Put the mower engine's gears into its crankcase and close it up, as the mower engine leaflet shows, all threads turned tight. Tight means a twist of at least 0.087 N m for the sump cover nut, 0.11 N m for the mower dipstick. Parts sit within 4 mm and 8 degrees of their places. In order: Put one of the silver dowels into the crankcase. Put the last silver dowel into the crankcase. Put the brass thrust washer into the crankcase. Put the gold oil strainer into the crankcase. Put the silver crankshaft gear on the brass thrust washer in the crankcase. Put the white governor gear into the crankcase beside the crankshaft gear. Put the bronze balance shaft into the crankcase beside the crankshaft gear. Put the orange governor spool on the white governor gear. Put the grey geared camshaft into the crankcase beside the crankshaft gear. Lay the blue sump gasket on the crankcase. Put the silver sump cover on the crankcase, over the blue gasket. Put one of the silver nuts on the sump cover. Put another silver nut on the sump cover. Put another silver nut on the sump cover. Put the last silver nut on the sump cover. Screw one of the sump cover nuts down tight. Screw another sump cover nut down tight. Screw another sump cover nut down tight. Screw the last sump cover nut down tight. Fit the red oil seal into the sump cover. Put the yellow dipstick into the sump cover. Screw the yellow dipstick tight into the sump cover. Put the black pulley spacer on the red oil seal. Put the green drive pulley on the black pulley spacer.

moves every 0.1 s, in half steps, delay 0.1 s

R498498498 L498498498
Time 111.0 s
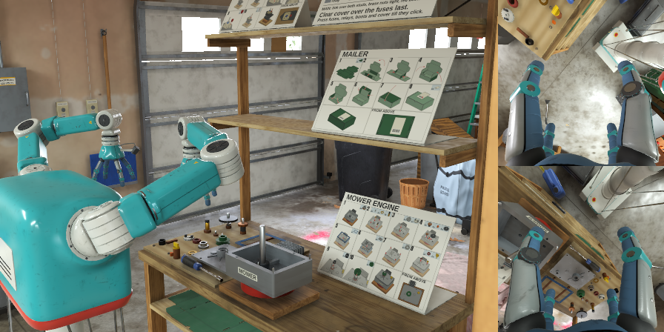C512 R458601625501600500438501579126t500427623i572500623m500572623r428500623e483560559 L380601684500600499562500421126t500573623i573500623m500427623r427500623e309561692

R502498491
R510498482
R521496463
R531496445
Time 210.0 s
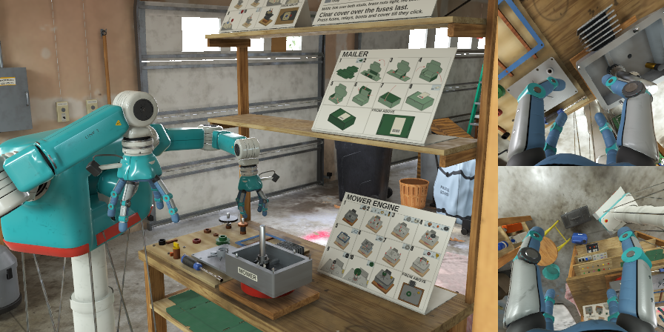C512 R446574494500600500532500595126t500427623i572500623m500572623r428500623e389550460 L501626662507600494581491443072t500547624i537500623m500461624r461500624e460569727

L488534619496468499500t500488500i488500500m500513500r513500500
L488534621496466499500t500487500i488500500m500514500r513500500
L488534621493466497500t500487499i494500499m500507499r506500499
L490532619493468497500t500487499i495500499m500507499r507500499
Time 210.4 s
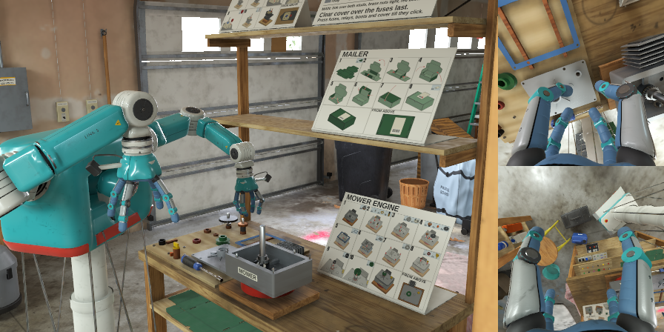C512 R445574494500600500532500595126t500427623i572500623m500572623r428500623e389550460 L498633689509599493593489465045t500534624i524500624m500475624r475500624e443554737

L490532620494468499500t500496499i497500499r504500499
L490534620494470499500t500497498i492500497m500509497r509500497
L490534620496470499500t500496500i499500500m500501500r502500500
L488534621496472499500t500497501i500500501
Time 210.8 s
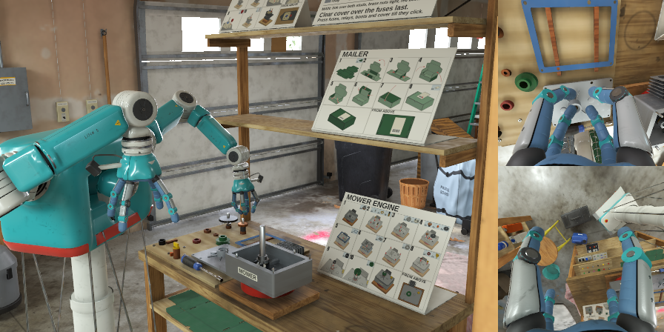C512 R445574494500600500532500595126t500427623i572500623m500572623r428500623e389550460 L495641715513599491598486489028t500524622i518500622m500482623r482500623e436541737

L488534621494474499500
L488534621494476499500m500499500
L490532619496478499500t500496498i494500498m500505498r505500498
L490532612496480499500t500497500i501500500m500499500r499500500
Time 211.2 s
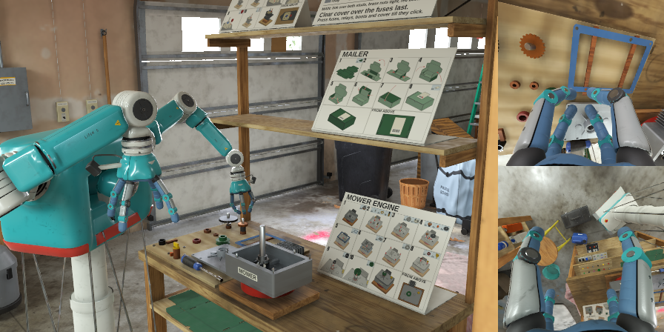C512 R445574494500600500532500595126t500427623i572500623m500572623r428500623e389550460 L492649742515598490598486510025t500521623i518500623m500482623r483500623e435544739

L491532604498484498500t500496499i496500498m500504499r504500499
L493534575498490498500t500495498i493500497m500507497r507500497
L494532540500494500500t500500501i502500501m500498501r498500501
L497520517
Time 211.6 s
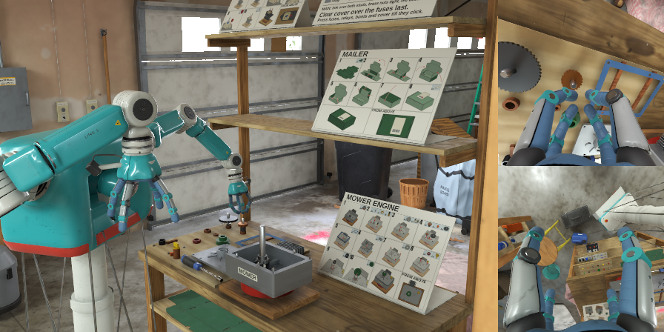C512 R445574494500600500532500595126t500427623i572500623m500572623r428500623e389550460 L490656764517598489596485522017t500517622i514500622m500486622r486500622e434556741

hold
Lt500501500
hold
L500500500
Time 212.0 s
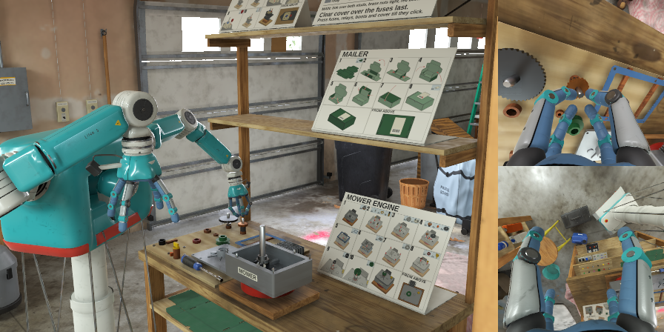C512 R445574494500600500532500595126t500427623i572500623m500572623r428500623e389550460 L490659766517598490596485523022t500518624i517500623m500482623r483500623e435559742

L502512500500498498500
L504522499500496500500
L502524500
L500522500500498500500
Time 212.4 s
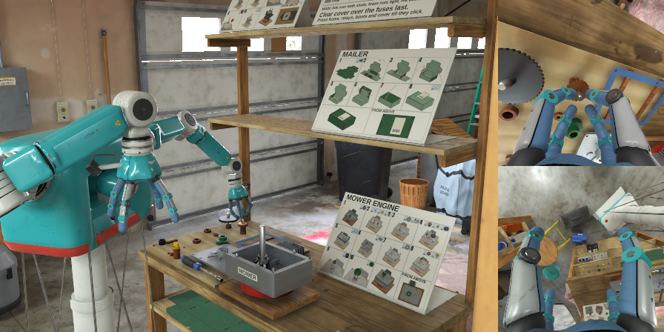C512 R445574494500600500532500595126t500427623i572500623m500572623r428500623e389550460 L490662766518598490596485524022t500518623i518500623m500482623r482500623e435562742

L500512500
hold
hold
L498498500
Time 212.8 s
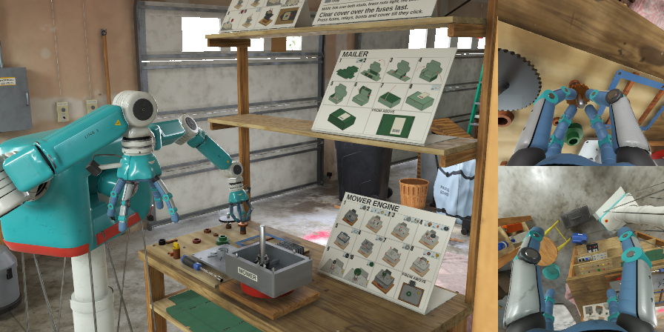C512 R445574494500600500532500595126t500427623i572500623m500572623r428500623e389550460 L491665766518598490596485525022t500518623i518500623m500482623r482500623e435565741

Lt500496500i496500500m500504500r504500500
Lt500495500i495500500m500505500
Li495500500r505500500
Lt500495500i494500500m500505500r505500500
Lt500495500i494500500m500505500r505500500
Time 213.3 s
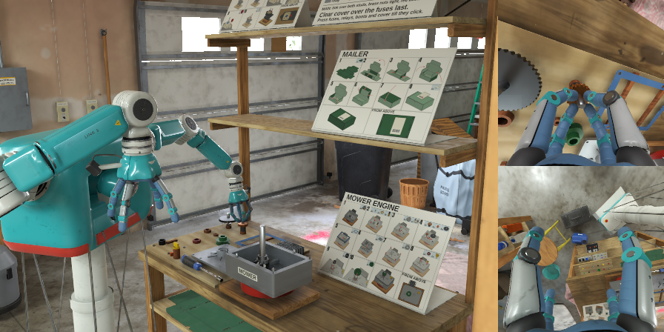C512 R445574494500600500532500595126t500427623i572500623m500572623r428500623e389550460 L491665766518598490596485525015t500514623i514500623m500486623r486500623e435565742

Li494500500m500505500r505500500
Lt500499500i498500499m500502499r502500499
Lt500494496i489500493m500511494r511500494
Lt500487492i480500487m500519488r519500488
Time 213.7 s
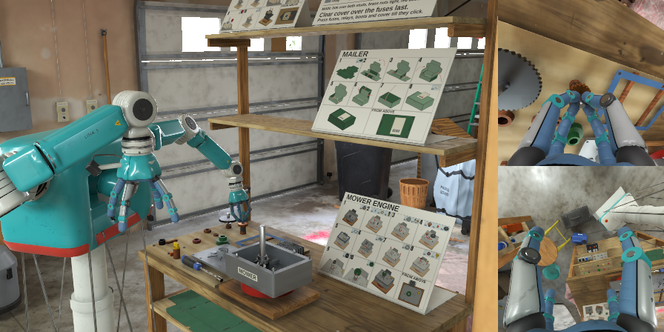C512 R445574494500600500532500595126t500427623i572500623m500572623r428500623e389550460 L491665766518598490596485525010t500511624i511500624m500488624r488500624e435565742

Lt500483489i475500483m500524484r524500483
L500492500t500485490i477500484
L500468498
L501438494m500522485r522500485
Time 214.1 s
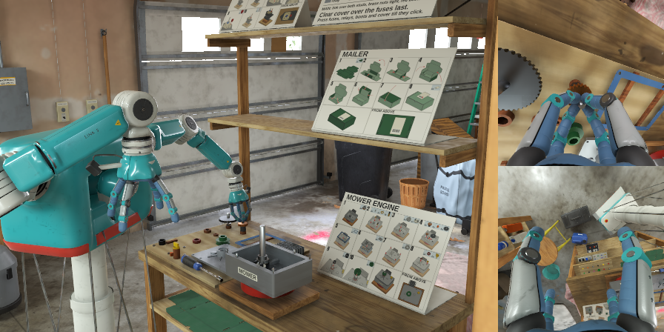C512 R445574494500600500532500595126t500427623i572500623m500572623r428500623e389550460 L490665766518598490596485525006t500510622i509500623m500490623r490500622e435565742

L500420469
L500418439
L502438410
L502462391
